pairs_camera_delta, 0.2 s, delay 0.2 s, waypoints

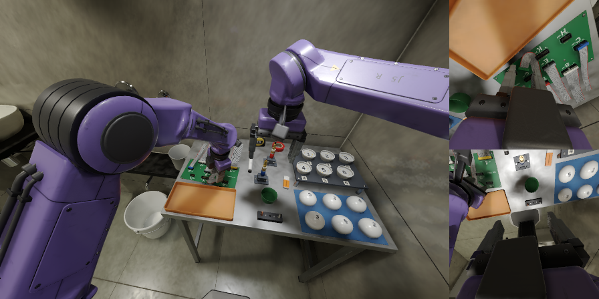R 125 13 425, 0 74 67, 99 10 -11, 94. L -32 103 639, -11 70 70, -50 -65 57, 35. Camera 557, 0 -74 -67

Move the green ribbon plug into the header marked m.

R: position x=+0 y=+0 z=+0 | L: position x=-3 y=+14 z=+13 rotation rx=+0.5 ry=+0.9 rz=-0.9
